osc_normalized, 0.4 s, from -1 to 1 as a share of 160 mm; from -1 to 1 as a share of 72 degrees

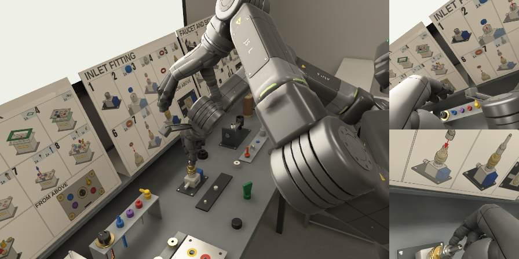R 556 -72 98, 0 0 -100, 56 -83 0, 7, tips 16 33 124, 16 64 124, 6 45 72, -9 40 65, -21 40 58. L 500 67 350, 0 0 -100, -100 0 0, 96, tips 15 12 123, 21 -106 124, 4 -106 125, -13 -107 122, -28 -104 102. Base. Camera 340 647 638, 23 -83 -51, -97 -23 -6

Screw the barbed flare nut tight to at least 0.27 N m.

[0.002, -0.001, -0.003, 0.000, 0.000, 0.000, 0.84, -0.089, 0.022, 0.000, 0.082, -0.020, -0.002, 0.000, 0.000, 0.000, 0.000, 0.000, 0.000, 0.000, 0.000, 0.000, 0.002, 0.000, -0.001, 0.000, 0.000, 0.000, -1.00, 0.000, 0.000, 0.000, 0.000, 0.000, 0.000, 0.000, 0.000, 0.000, 0.000, 0.000, 0.000, 0.000, 0.000, 0.000, 0.000, 0.000, 0.000]
